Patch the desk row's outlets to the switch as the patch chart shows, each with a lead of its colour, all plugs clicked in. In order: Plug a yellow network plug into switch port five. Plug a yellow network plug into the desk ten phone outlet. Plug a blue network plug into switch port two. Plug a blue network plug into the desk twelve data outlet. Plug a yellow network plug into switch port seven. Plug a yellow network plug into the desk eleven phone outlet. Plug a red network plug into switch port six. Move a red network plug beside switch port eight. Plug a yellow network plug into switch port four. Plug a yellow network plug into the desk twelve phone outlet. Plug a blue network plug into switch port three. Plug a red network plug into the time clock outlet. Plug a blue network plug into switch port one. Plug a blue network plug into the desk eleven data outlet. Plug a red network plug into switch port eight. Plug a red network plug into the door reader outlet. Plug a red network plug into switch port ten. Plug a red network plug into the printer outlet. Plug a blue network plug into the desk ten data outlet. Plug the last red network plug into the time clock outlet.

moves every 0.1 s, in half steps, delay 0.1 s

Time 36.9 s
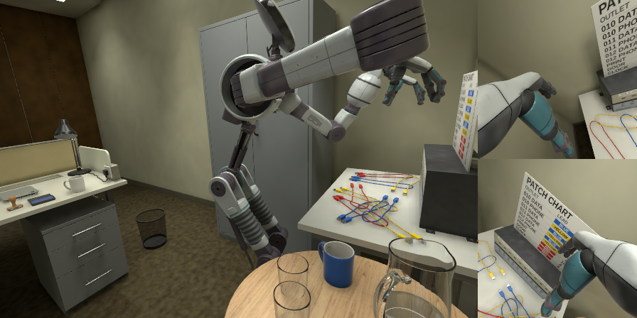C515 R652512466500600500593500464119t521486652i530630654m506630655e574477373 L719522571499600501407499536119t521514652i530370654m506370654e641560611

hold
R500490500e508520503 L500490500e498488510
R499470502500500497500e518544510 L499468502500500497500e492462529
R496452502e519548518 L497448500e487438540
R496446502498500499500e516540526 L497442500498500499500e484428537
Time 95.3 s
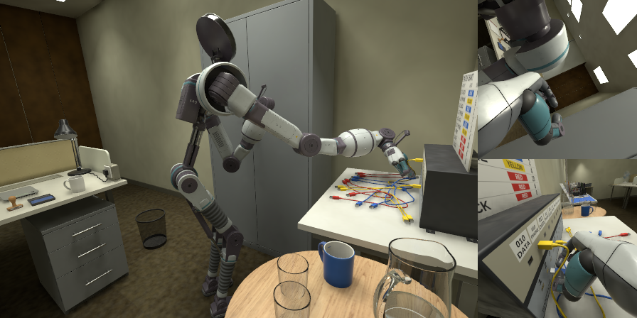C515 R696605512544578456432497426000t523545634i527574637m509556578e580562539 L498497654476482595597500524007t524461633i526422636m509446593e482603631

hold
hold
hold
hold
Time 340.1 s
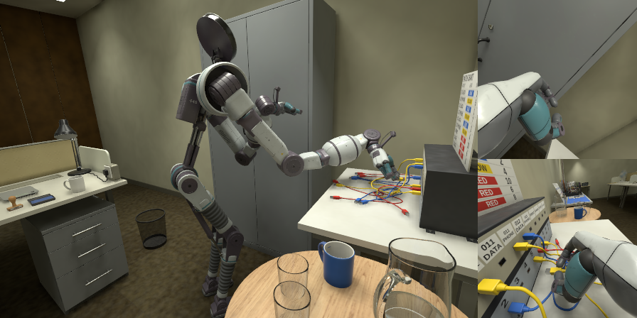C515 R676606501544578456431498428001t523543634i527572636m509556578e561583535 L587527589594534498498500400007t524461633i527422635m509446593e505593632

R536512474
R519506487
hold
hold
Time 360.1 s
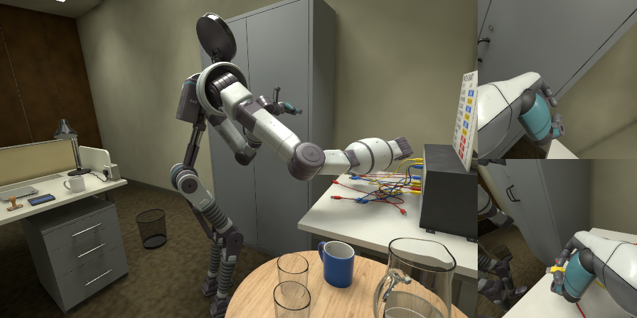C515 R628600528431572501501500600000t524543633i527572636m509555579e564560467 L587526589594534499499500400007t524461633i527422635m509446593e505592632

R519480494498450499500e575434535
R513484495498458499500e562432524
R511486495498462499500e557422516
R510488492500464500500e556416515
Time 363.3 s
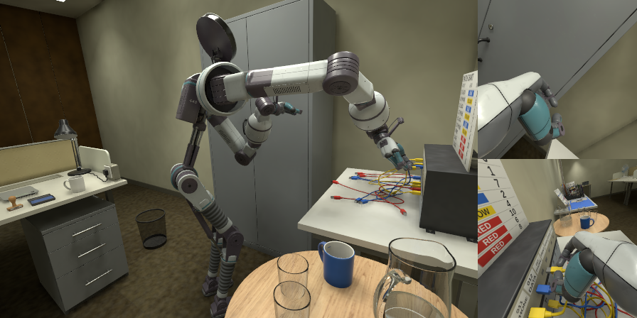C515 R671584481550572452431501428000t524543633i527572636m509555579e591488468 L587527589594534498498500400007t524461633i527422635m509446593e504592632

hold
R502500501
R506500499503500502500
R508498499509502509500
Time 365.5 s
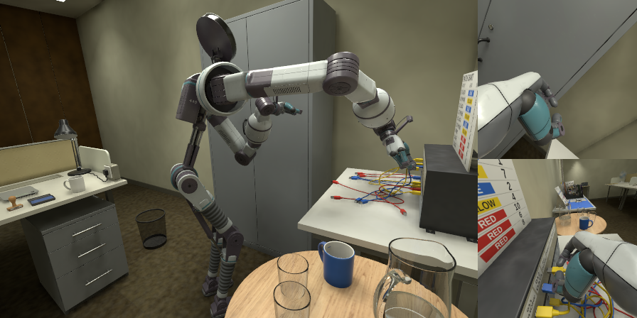C515 R673584480544579457430500429000t522544633i527573636m509555579e591488468 L587526589594534498498500400007t524461633i527422635m509446593e504592632

R500502497502502504500
R501502496504502505500
R505504493
R509504491
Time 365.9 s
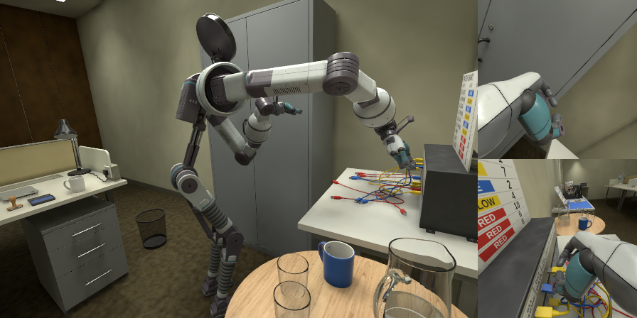C515 R673584480541581458429500429000t522544633i527573636m509555579e590488467 L587526589594534498498500400007t524461633i527422635m509446593e504592632

R510504492
hold
Rt507519490
R505506496
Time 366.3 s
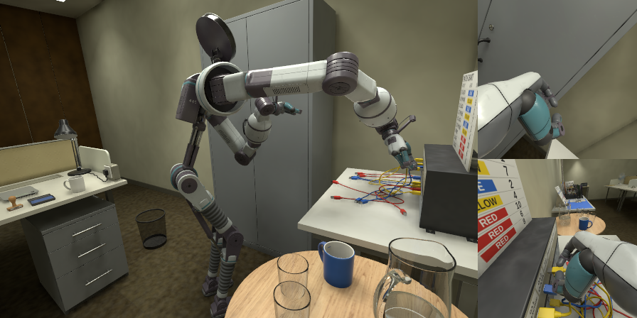C515 R673584479542581459430500429000t522544633i527573636m509555579e590488467 L587526589594534498498500400007t524461633i527422635m509446593e504592632

hold
hold
hold
hold
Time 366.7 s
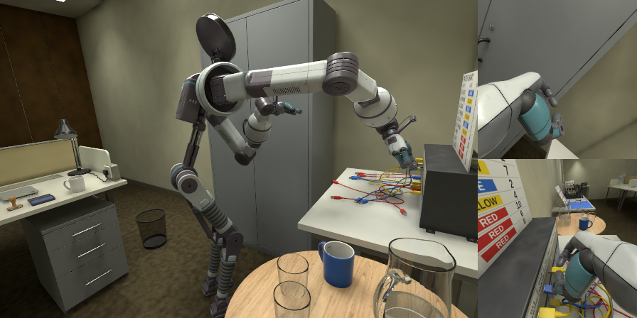C515 R674584479542581459430500429000t523544633i527573636m509555579e590488467 L587526589594534498498500400007t524461633i527422635m509446593e504592632

hold
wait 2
R507506493
R511506491
R512506489
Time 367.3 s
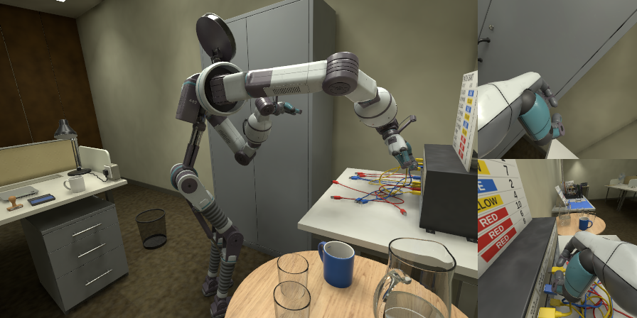C515 R674584479541581459430500429000t523544633i527573636m509555579e590488468 L587526589594534498498500400007t524461633i527422635m509446593e504592632

R515506486
R514506488
Rt504520490
hold
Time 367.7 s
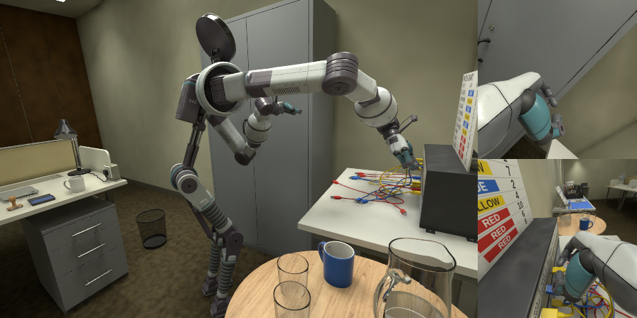C515 R675584478541581459430500429000t522544633i527573636m509555579e590488468 L586526590594534498498500400007t524461633i527422635m509446593e504592633

hold
R507506493
Rt504515493i503484491
Rt501505498i501494498
Rt500499500i501500500
R506506495i500501500
Rt501499500
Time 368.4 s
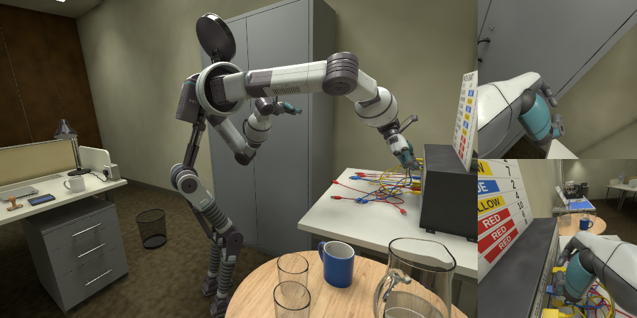C515 R675583478541581459429500429001t521543632i527574637m509555579e590488468 L587526589594534498498500400007t524461633i527422635m509446593e504592632

Rt501498500i500501499
Rt501496501i500503500
Rt501496501
Rt500496501i499502500
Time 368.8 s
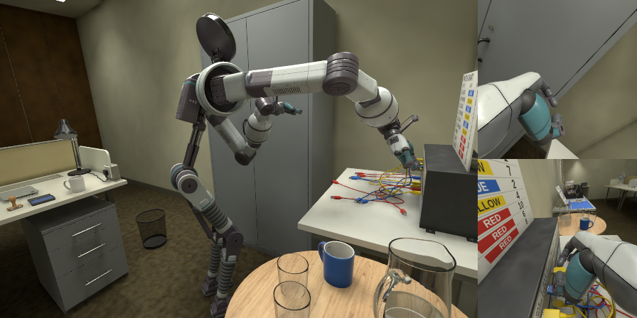C515 R675584478541581459430500429003t522542632i527576636m509555579e590488467 L587526589594534498498500400007t524461633i527422635m509446593e504592632

Rt500496501
hold
Rt499496502i500499500
hold
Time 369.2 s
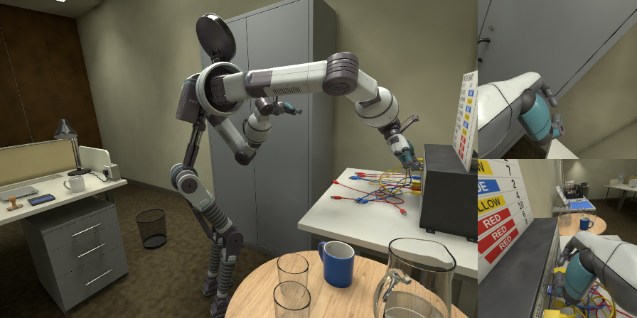C515 R675584478541581459429500429006t523540632i526577636m509555579e590488467 L587526589594534498498500400007t524461633i527422635m509446593e504592632

hold
R502504501
R497502505
R490502510t498497502
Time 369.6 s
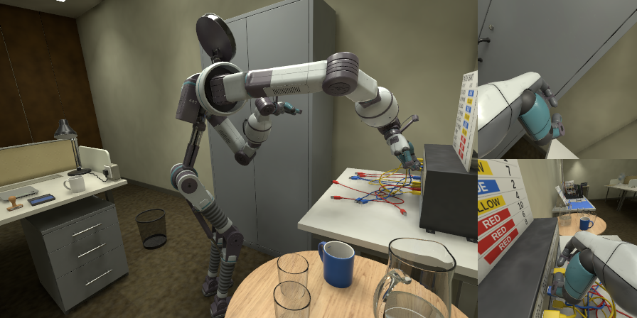C515 R674583478541581459429500429007t523539633i526577636m509555579e590488467 L587526589594534498498500400007t524461633i527422635m509446593e504592632

R486502512e502494504
R484504513
R486504512t498499501
R491504506t500501500i500501500m500500502
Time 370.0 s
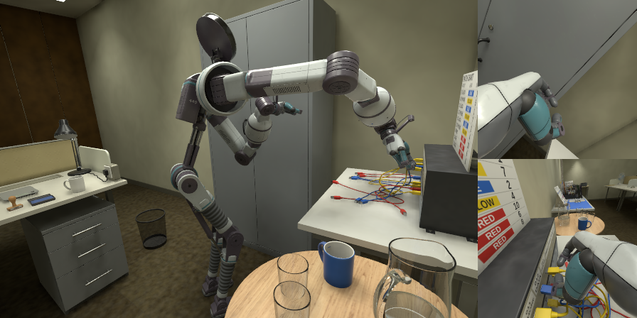C515 R671584481541581458429500429009t521537634i526576636m509555579e590487467 L587526589594534498498500400007t524461633i527422635m509446593e504592633

Rt502503499i500501499m500499507
Rt503503499i500500499m500498509
Rm500499509
Rm500500507
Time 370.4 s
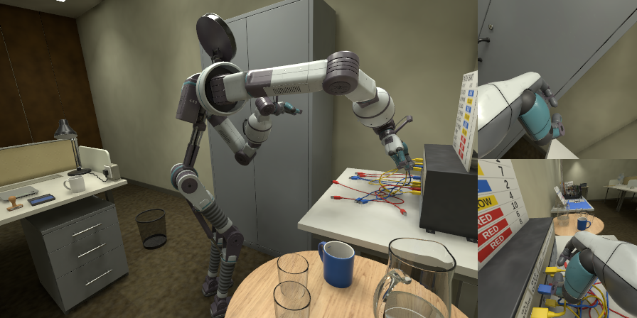C515 R671584481541581458429499429005t523540633i526577635m509553588e590487467 L587526589594534498498500400007t524461633i527422635m509446593e504592632

R499502502
R498504503i500498500m499501503
R498506503t501504500i501495500
R496506502
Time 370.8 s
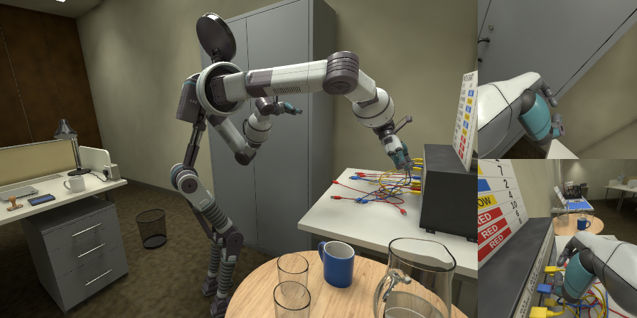C515 R671585481541581458429499429004t524541633i527575636m508554593e590487467 L587526589594534498498500400007t524461633i527422635m509446593e504592632

R497506500t500504500i500495500
Rt499504500i500495500
R507502497i500495500
R512500494t500500499i500499499
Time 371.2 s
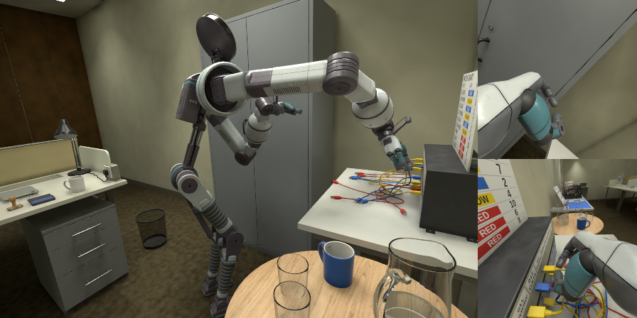C515 R671585481541581458429500429000t523544634i527571637m508554593e590488467 L587526589594534498498500400007t524461633i527422635m509446593e504592633

R515500493t502508496i502491495m500500498
R516502491t503515492i503484491m501499496
R517504493t504521489i504479488
R519502491i505479487m500500496
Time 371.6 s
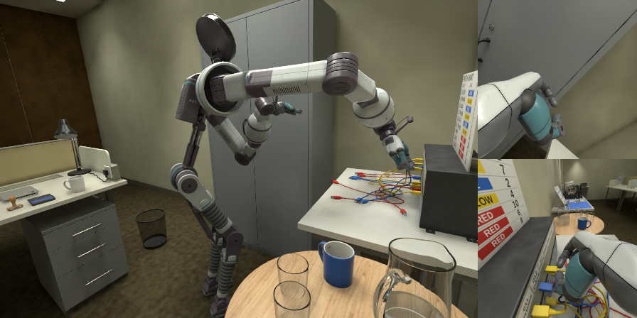C515 R672585481541581458429499429000t522544634i527571637m509554589e591488468 L586526589594534498498500400007t524461633i527422635m509446593e504592633

R520504489m500500496
R520504489m500500496
Rm500500496
hold
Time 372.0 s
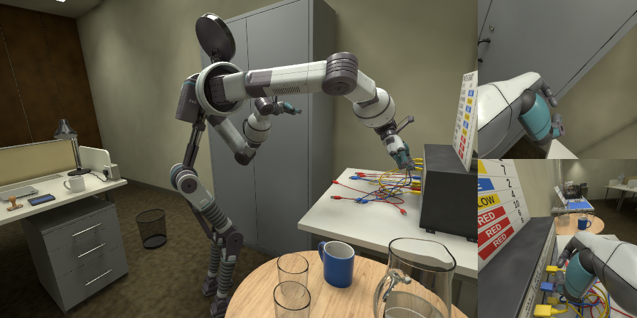C515 R673584481541581458429499429000t521545634i527572637m509554584e591488469 L586526590594534498498500400007t524461633i527422635m509446593e504592633

Rm500500496
hold
R517504490m500501497
R519504487
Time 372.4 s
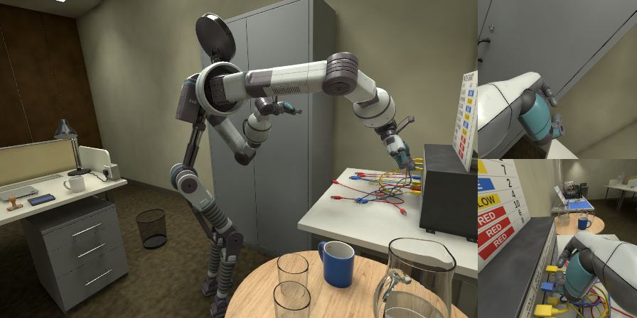C515 R673585481541581458429499429000t521545634i527572637m509554580e591488469 L586526589594534498498500400007t524461633i527422635m509446593e504592632

R522504486
hold
hold
R506506495
R493506500m500501499
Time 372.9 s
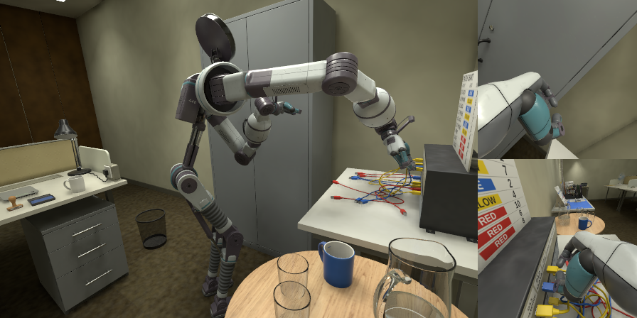C515 R673584480542581458430500429000t520545634i527572637m509555580e591488468 L586526590594534498498500400007t524461633i527422635m509446593e504592633

R491506503t506515492i504484490m500500502
R493504503t503505496i501496496m500500507
Rt501498499i498504499m500499512
Rt500497499i494506499m500499510
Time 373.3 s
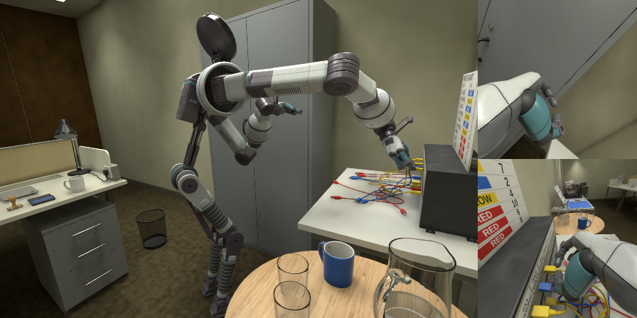C515 R672585481542581458429500429000t524543634i531571636m509555584e590488467 L587527589594534498498500400007t524461633i527422635m509446593e504592632

Rt500497499i497506500m500500506
R500500500t499497500i498502500
Rt499497500i499500500m500500501
Ri500499500
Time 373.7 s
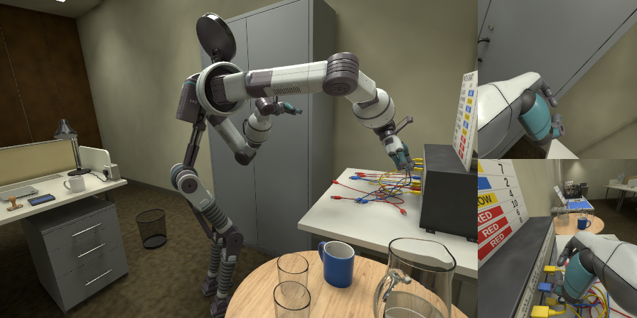C515 R671585481541581458429500429004t525541633i526577635m509555592e590488467 L587527589594534498498500400007t524461633i527422635m509446593e504592632

R500502500505500493500
R499502502509500484500t499501501i500499500
R498502499510500482500t500505501i501495500e483492471
R498502499510500485500
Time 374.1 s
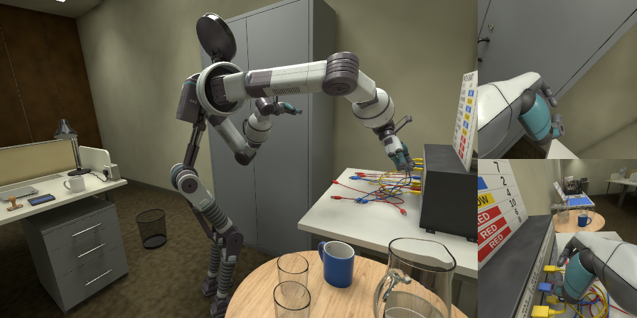C515 R672585481547579462430508429004t524540633i526575635m509554593e588487463 L587527589594534498498500400007t524461633i527422635m509446593e504593632

R500502500507500490500t500505500i500495500
Rt500504500i500495500
R504500498t500501499i500498499
R508500496t502508494i502491494m500500497
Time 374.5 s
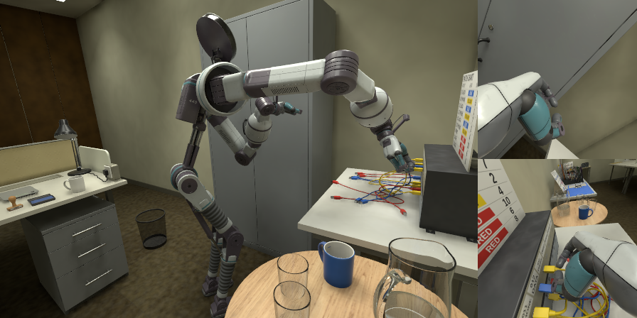C515 R672585481552578465430514430000t524544634i527571636m509554593e587487461 L587526589594534498498500400007t524461633i527422635m509446593e505593632

R511500495t503516490i503485490m500499496
R512500494t504519489i504482489m500500496
R513498492m500500496
R516500491m500500496
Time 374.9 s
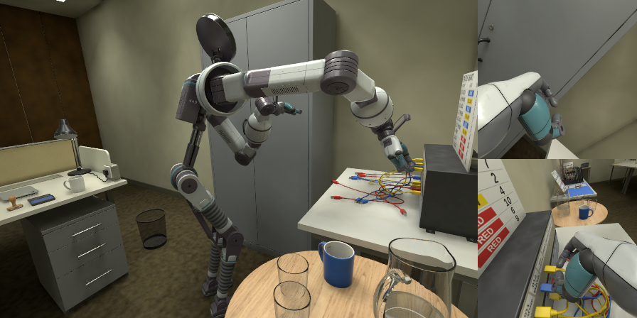C515 R673585481552578465430514430000t523544633i527571635m509554588e587487461 L586526589594534498498500400007t524461633i527422635m509446593e505593632

R516502491m500500496
R516500491m500500496
hold
R516502491t504518490m500500496
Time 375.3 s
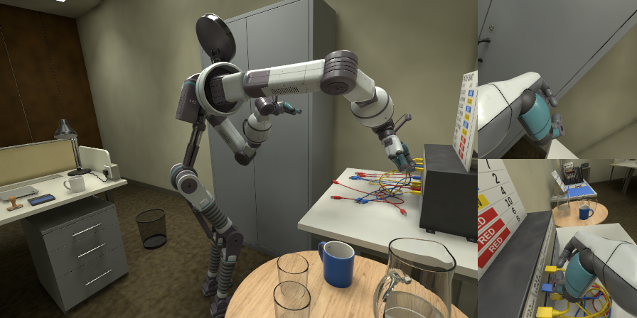C515 R673585481552578464430514430000t522544633i527572635m509554583e587487462 L586526589594534498498500400007t524461633i527422635m509446593e505593632

hold
hold
R504502498m500501498
R496502502t504514493i503485492m500501499
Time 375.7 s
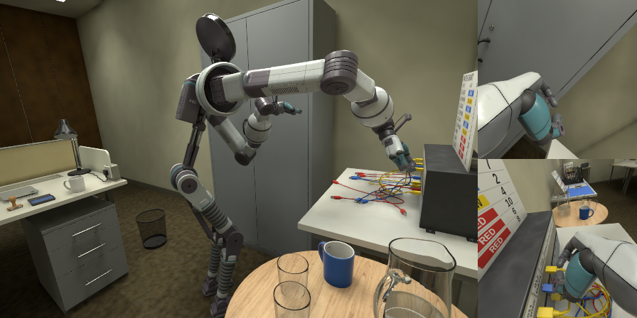C515 R673585480552578464430514430000t521545633i527572636m509554580e587487461 L586526589594534498498500400007t524461633i527422635m509446593e505593632

R494502505t501505498i501495498
R494500505t499500500i500501500m500499501
R495500504t499499499
Ri500502500
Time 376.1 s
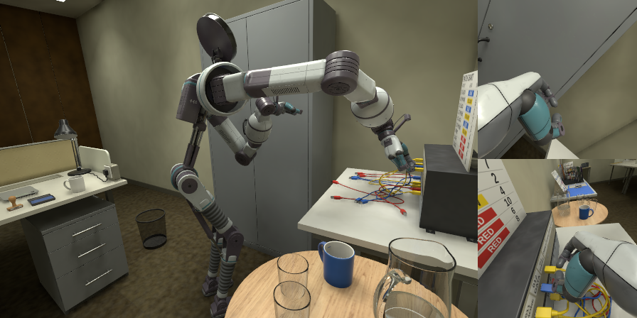C515 R672585481552578465430514430000t522545633i527571636m509554580e587487461 L587527589594534498498500400007t524461633i527422635m509446593e505593632

Rt501496500i500504500m500500505
Rm500500507
Rt502498501m500500508
Rm500500507
